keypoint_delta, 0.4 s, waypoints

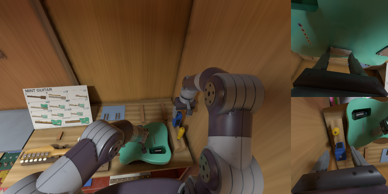R 197 555 430, 0 100 1, -99 0 -10, 66. L -35 718 414, -4 84 54, -100 1 -9, 57. Base. Camera 809, 0 70 72, 100 0 0

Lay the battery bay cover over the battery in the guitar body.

R499500501500499499500500498 L499501502489502496510502498 B500500500
